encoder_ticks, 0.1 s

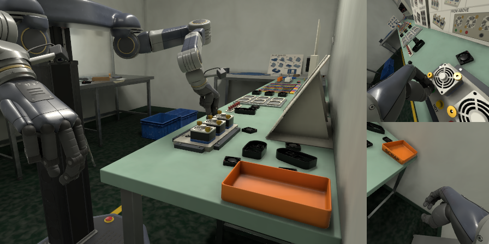R joints 92 93 -91 105 82 -52 17, 452 -408 97, 1 1 -100, 100 0 1, 17, tips 15 30 125, 24 63 125, 7 63 125, -10 40 66, -21 39 60. L joints 33 99 -109 103 77 -102 151, 437 226 40, 1 0 -100, -15 -99 0, 0, tips 16 -44 123, 25 -48 125, 6 -45 123, -10 -41 57, -21 -40 52. Torso joints 478. Base. Camera 777 -633 267, -45 85 -26, 88 47 0
3095,3101,1016,3244,2986,1452,2240,17,15,30,125,24,63,125,7,63,125,-10,40,66,-21,39,60,2423,3175,811,3223,2919,888,3765,0,16,-44,123,25,-48,125,6,-45,123,-10,-41,57,-21,-40,52,478,0,0,2048

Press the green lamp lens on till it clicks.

3092,3104,1018,3244,2987,1449,2242,17,15,30,125,24,63,125,7,64,125,-10,40,66,-22,39,59,2424,3166,798,3221,2911,896,3766,0,19,-71,109,20,-36,119,5,-36,117,-10,-41,56,-21,-40,52,477,0,0,2048
